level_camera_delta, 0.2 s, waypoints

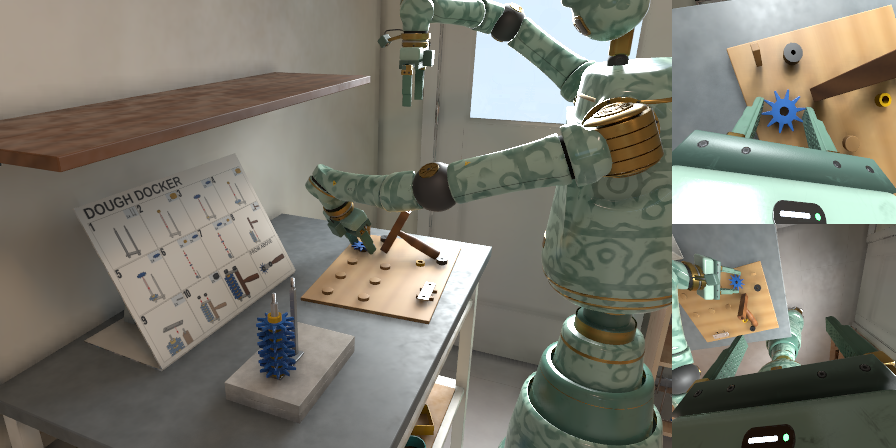R 188 191 1360, 0 100 0, 36 0 93, 110. L 61 528 1231, 42 85 32, 62 0 -79, 55. Base. Camera 552, 0 36 93, 100 1 0

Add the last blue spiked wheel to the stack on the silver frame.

R500500500 L500494499500496501492
